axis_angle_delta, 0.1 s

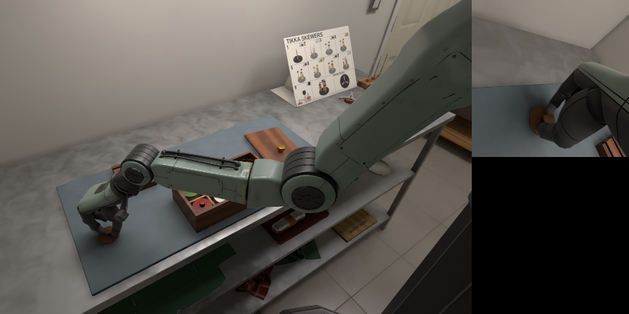R 708 112 38, 0 0 -100, 98 18 0, 8, tips 19 37 148, 21 76 150, 8 52 89, -14 48 79. Base. Camera 255 468 704, 24 -73 -64, -94 -35 5

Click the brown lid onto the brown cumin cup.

position: 0.0 0.0 -0.1; rotation: 0.04 -1.00 -0.07 0.1; gripper: 0.7; thumb: 0.0 0.2 0.0; index: 0.0 -0.2 0.0; middle: 0.0 0.0 0.0; ring: 0.0 0.0 0.0
base: 0.0 0.0 0.0
